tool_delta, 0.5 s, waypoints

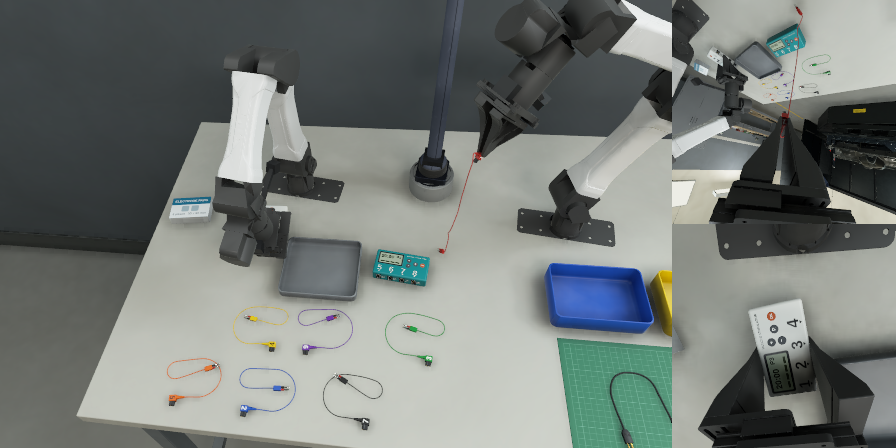R -200 894 718, 3 95 32, 99 1 -10, 60. L 214 629 649, -60 72 -34, 55 7 -83, 7. Camera 919, -5 78 62, 100 6 0

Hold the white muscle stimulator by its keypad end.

R494483503509503475515 L500500500500500500493
